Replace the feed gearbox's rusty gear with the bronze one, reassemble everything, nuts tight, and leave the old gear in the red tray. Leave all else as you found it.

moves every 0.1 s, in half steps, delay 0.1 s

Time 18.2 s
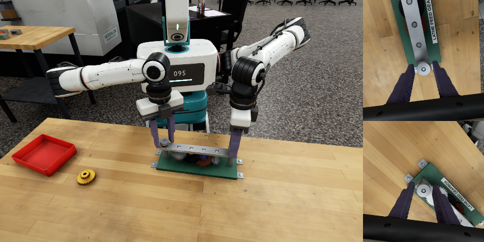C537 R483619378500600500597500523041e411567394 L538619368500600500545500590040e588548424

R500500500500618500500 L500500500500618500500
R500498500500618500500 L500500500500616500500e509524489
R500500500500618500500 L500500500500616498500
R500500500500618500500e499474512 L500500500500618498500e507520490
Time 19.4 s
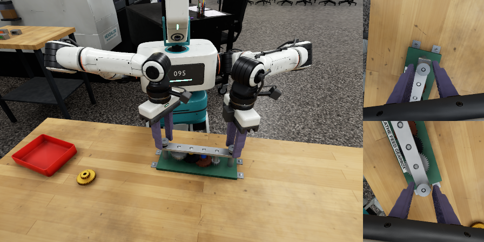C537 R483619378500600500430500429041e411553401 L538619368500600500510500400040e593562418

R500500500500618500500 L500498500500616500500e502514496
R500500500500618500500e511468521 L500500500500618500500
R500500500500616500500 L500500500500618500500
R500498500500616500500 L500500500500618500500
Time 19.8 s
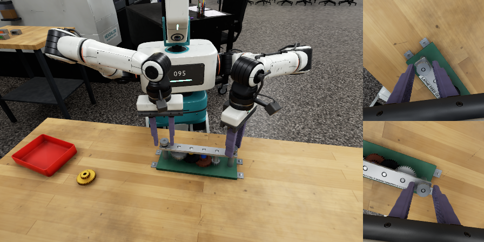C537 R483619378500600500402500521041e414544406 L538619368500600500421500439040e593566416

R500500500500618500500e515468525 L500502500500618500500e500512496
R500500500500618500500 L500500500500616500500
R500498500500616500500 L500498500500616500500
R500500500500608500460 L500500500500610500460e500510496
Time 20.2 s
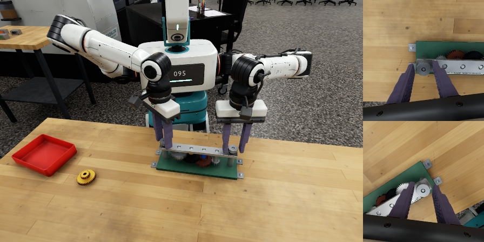C537 R483619378500600500456500590041e417537412 L538619368500600500403500523040e593569415

R500500500500568500500 L500502500500568500500
L500500500500522500500
R500500500500502500500
L500500500500500500500
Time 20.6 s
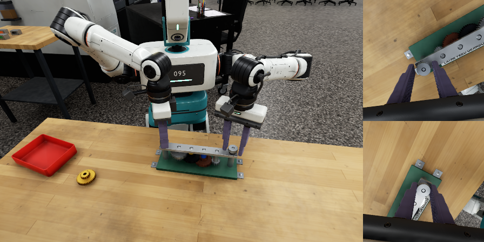C537 R483619378500600500485500599029e419535414 L538619368500600500414500551029e594570415

hold
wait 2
R500500500500450500500 L500500500500450500500
R500500500500400500500 L500500500500400500500e500488504
R500500500500384500500 L500500500500384500500
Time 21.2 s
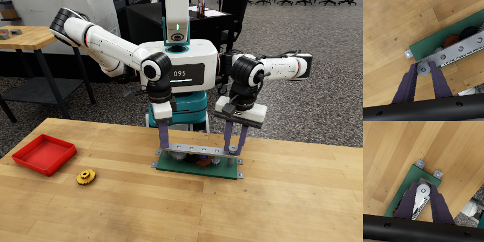C537 R483619378500600500459500591029e417538411 L538619368500600500404500527029e594569415

R500500500500384500500e485528477 L500500500500384500500
R500500502500384500500 L500500500500382500500
R500500502500382500500 L500500500500382500500e500482508
R500500502502382500500 L500500500500382500500
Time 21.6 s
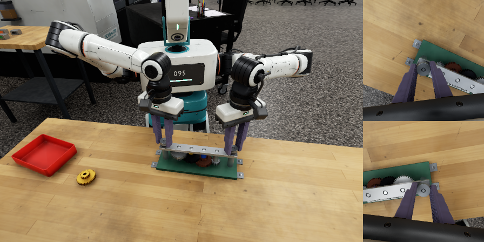C537 R483619378500600499403500526029e413545406 L538619368500600500418500442029e594566416

R500500502502382500500 L500500500500382500500
R500500502502382500500e493526484 L500500500500382500500e498482506
R500500502500384500500 L500500500500384500500
R498500502500384500500 L500500500500384500500e496480508
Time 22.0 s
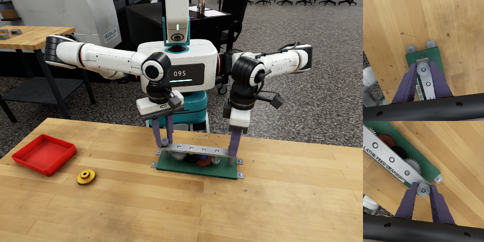C537 R483619378500600500420500440029e411551402 L538619368500600500494500400029e593562418

R498500502500382500500 L500500500500382500500
R498500502500382502500 L500500500500382500500
R498500500500382502500e501522488 L500500500500382500500e496476508
R498500500500382502500 L500500498500382500500
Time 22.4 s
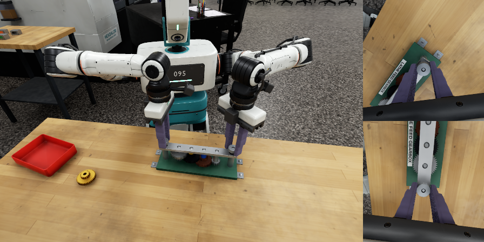C537 R483619378500600500497500400029e411557399 L538619368500600500574500433029e592558420

R498500500500384500500 L500500498500382500500
R498500500500384500500e501520490 L500500498500382500500e492478507
R498500500500382502500 L500500498500382500500
R498500500500382502500 L500500498500384500500e489476509
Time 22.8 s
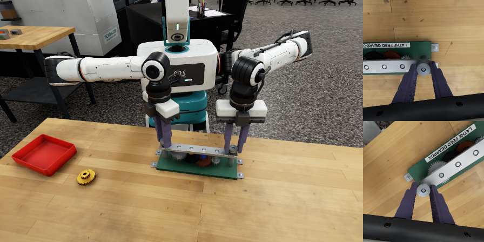C537 R483619378501600500576500435029e411563396 L538619368500600500599500517029e591553421

R498500500500382500500 L500500498500384500500
R498500500500382500500 L500500498500382500500
R500500500500384500500e502516494 L500500498500382500500e485474511
R500500500500384500500 L500500500500382500500
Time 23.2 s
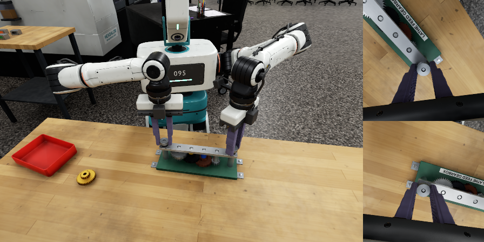C537 R483619378500600500598500519029e411567394 L538619368500600500549500587029e588548424

R500500500500390500512 L502500500500390500511
R500500500500432500500 L502500500500432500500e490484507
R500500500500476500500
hold
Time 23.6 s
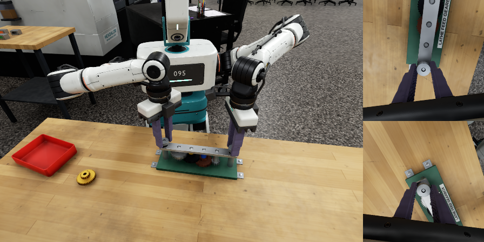C537 R483619378500600500568500573041e412570393 L538619368500600500487500599029e586545425

L500500500500500500500
hold
R500500500500508500500 L498500500500508500500
R500500500500550500500 L500500500500550500500
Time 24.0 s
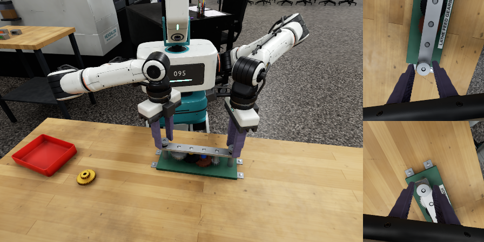C537 R483619378500600500568500573041e412570393 L538619368500600500487500599040e586545425

R500500500500596500500e498480508 L500500500500596500500e513520491
R500500500500614500500 L500500500500614500500
R500500500500616500500 L500500500500616500500
R500500500500618500500e497478510 L502500500500618500500e511522489
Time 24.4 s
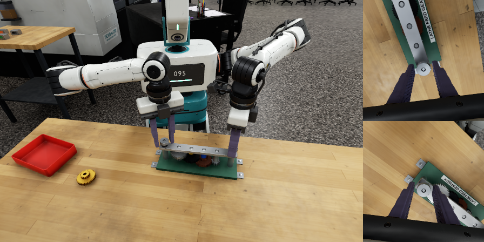C537 R483619378500600500599500512041e411566395 L538619368500600500554500584040e590551423

R500500500500618500500 L500500500500618498500
R500500500500616500500 L500500500500616500500
R500500500500616500500e499476512 L500500498500616500500e508520493
R500500500500618500500 L500500498500618500500
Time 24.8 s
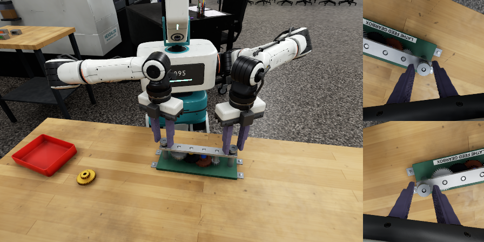C537 R483619378500600500579500438041e411563396 L538619368500600500598500521040e591554421

R500498500500618500500 L498500502500618500500e504518492
R500500500500618500500 L500502500500618500500
R500500500500616500500e499472514 L502500500500618500500
R500500500500616500500 L500500500500616500500
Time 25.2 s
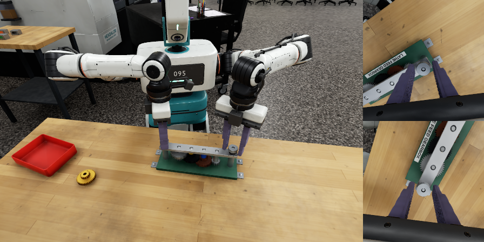C537 R483619378500600500490500401041e411555399 L538619368500600500569500428040e593560419

R500500500498618500500 L500500500498616500500e502514494
R500500500498618500500 L500502500500618500500
R500498500500616500500e505470518 L500498500500618498500e500514494
R500500500500616500500 L500500500500616500500
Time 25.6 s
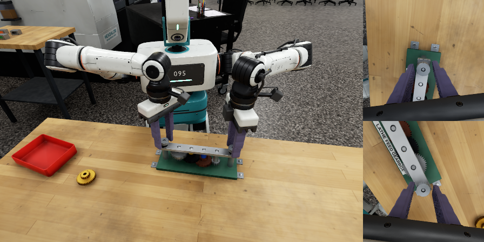C537 R483619378500600500416500446041e412549403 L538619368500600500487500401040e593563417

R500500500500618500500 L500500500500616500500e502514496
R500500500500618500500 L500502500500618500500
R500500500500618500500e513466523 L498500500500618500500
R500500500500616500500 L500500500500618500500
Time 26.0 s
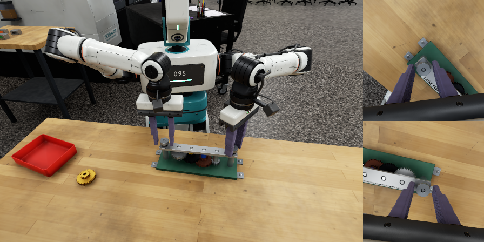C537 R483619378500600500402500521041e413545406 L538619368500600500421500439040e593566416

R502500500500616500500 L500500500500618500500e500510496
R500500500500618500500 L500500500500616500500
R500500500500610502460 L500500500500608500460
R500500500500566502500 L500500500500568500500
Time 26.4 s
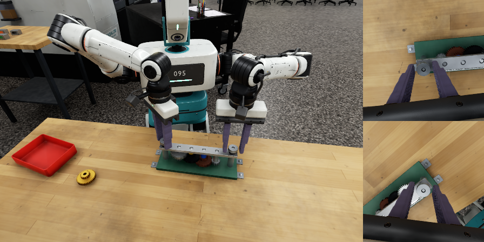C537 R483619378500600500466500594041e418536413 L538618368500600500406500533040e593570415

R500500500500522500500 L500500500500524500500
hold
hold
hold
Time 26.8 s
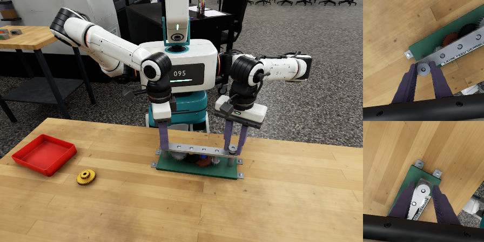C537 R483619378500600500485500599041e418535413 L538619368500600500414500552029e593571414

hold
hold
hold
hold
R500500500500450500500 L500500500500450500500e502488506
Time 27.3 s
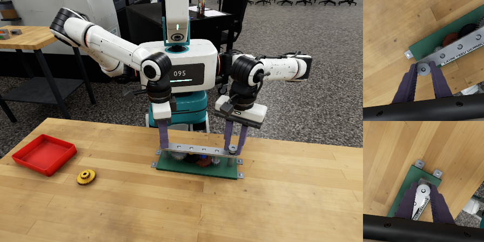C537 R483619378500600500484500599029e418535413 L538619368500600500414500551029e593571414

R500498500500400500500 L500500500500400500500
R500498500500384500500e481528477 L500500500500384500500
R500498502500384500500 L500500500498384500500
R500498502500384500500 L500500500498382500500e502482508
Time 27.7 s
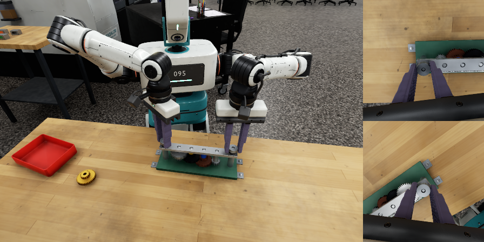C537 R483619378500600500432500573029e416540409 L538619368500600500400500494029e593568415

R500498502500382500500 L500500500500382500500
R500498502500382500500 L500500500500382500500e500486506
R500498502502382500500 L500500500498382500500
R500498502502382500500e493526484 L500500500500382500500e500482508
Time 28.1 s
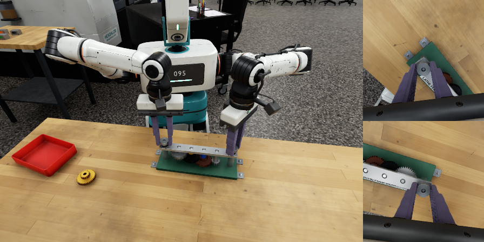C537 R483619378500600499400500492029e413547404 L538619368500600500442500418029e593565417

R500498502502384500500 L500500500500384500500
R498498502500384500500 L500500500498384500500e498482508
R498498502500382500500 L500500500500382500500
R498498502502382500500e499524486 L500500500500382500500e496480508
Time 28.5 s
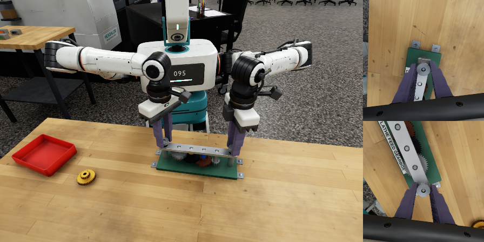C537 R483619378500600499453500412029e411555400 L538618368500600500538500407029e593560418

R498498502502382500500 L500500500500382500500
R498498500500382500500 L500500500500382500500e494478508
R498498500500384502500 L500500498500382500500
R498498500500384502500 L500500498500382500500
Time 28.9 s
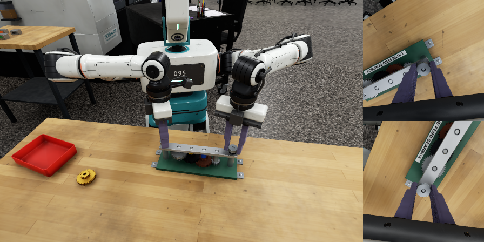C537 R483619378501600500540500409029e411561397 L538618368500600500596500472029e592556420

R498498500500382500500e502518492 L500500498500382498500e489476509
R498498500500382500500 L500500498500384500500
R498498500500382500500 L500500500500384500500e489476511
R498498500500382500500 L500500500500382498500
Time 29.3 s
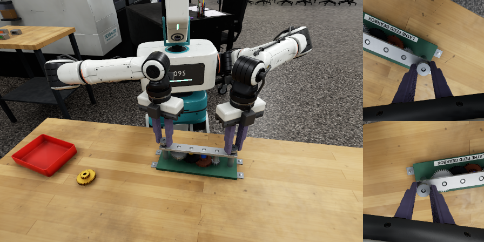C537 R483619378500600500597500474029e411565395 L538618368499600500582500557029e590551423

R498498500500384500500 L500500500500382498500
R500498500500384500500e504514494 L500500500500382500500e485474511
R500498500500390500511 L500500500500390500511
R500498500500432500500 L500500500500432500500
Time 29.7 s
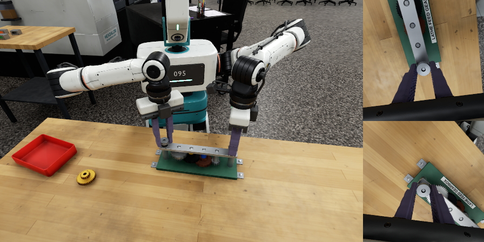C537 R483619378500600500581500559029e412570393 L538618368500600500506500600029e587546425

R500498500500476500500
R500500500
hold
L500500500500500500500
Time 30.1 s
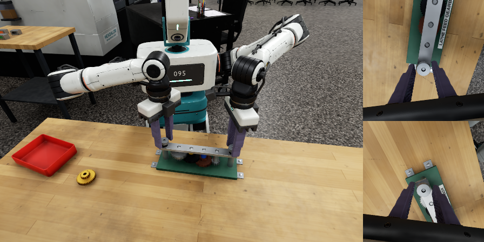C537 R483618378500600500567500574040e412570393 L538618368500600500487500599040e587545425

R500500500500508500500 L500500500500508500500
R500500500500550500500 L500500500500550500500e504506496
R500500500500594500500 L502500500500594500500
R500500500500614500500 L500500500500614500500
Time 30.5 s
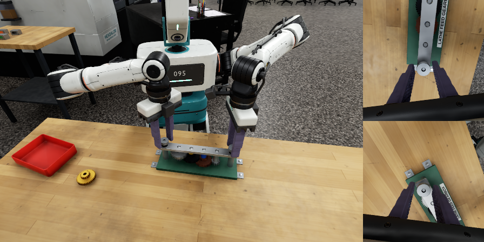C537 R483618378500600500579500562040e412569393 L538618368500600500503500600040e587546425

R500500500500618500500e497476510 L500500500500616500500e511524489
R500500500500618500500 L500500500500616498500
R500500500500618500500 L500500500500618498500e509520491
R502500500500618500500 L500500498500618500500
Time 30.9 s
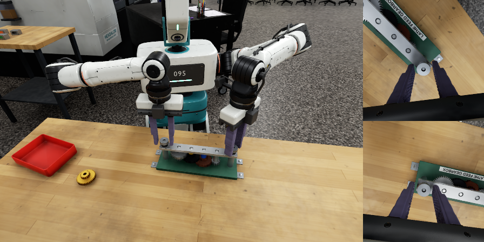C537 R483618378500600500595500468040e411564396 L538618368500600500585500552040e590553422

R500500500500616500500 L500500500500618500500e509522491
R500500500500616500500e499474512 L500500500500618500500
R500500500500618500500 L500500500500616500500
R502500500500618500500 L500500500500616500500e502518492
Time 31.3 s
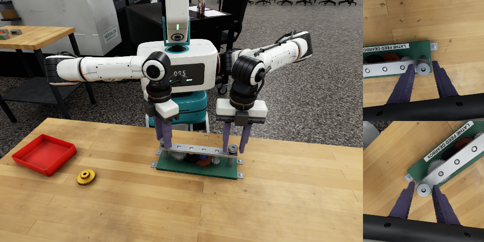C537 R483618378500600500534500406040e411558398 L538618368500600500594500465040e592558420

R500500500500616500500 L500500500500618498500
R498498502500616500500e501470516 L498500500500618500500
R500498500498618500500 L500500500500616500500
R500500500498618500500 L502500500500616500500e502514494
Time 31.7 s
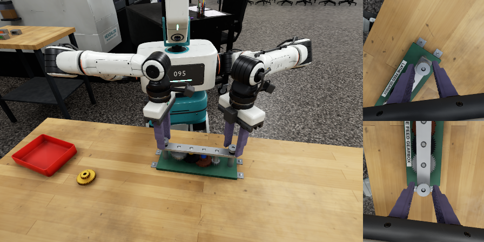C537 R483618378500600500458500409040e411554400 L538618368500600500542500409040e593561418

R500500500500616500500 L500500500500618500500
R500500500500616500500e507470518 L500500500500618500500e500514494
R500500500500618500500 L502502500500618500500
R500500500500618500500 L500500500498618500500
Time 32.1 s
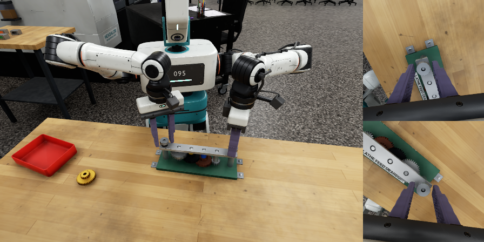C537 R483618378500600500401500488040e413546405 L538618368500600500446500416040e593566416

R500500500500618500500 L498500500498616500500e500514494
R500500500500616500500 L500500500500616500500
R500500500500616500500e516464527 L500500500500618500500e498510496
R500500500500618500500 L500500500500618500500
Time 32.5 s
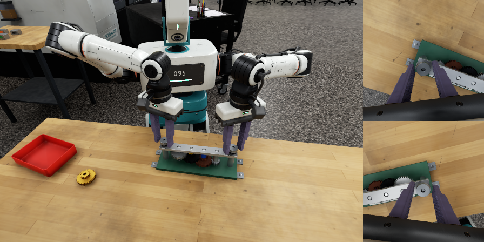C537 R483619378500600500428500570040e416540410 L538618368500600500401500490040e594569415

R500498500500610500460 L500498500500610500460
R500500500500566500500 L500500500500568500500
R500500500500522500500
hold
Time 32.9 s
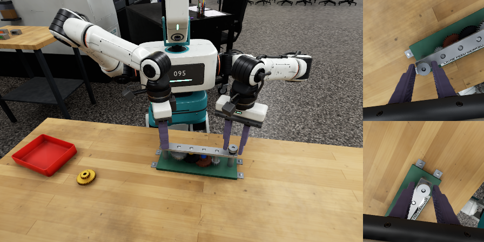C537 R483618378500600500484500599030e418535413 L538618368500600500414500551028e593571414

Le500492502
hold
hold
hold
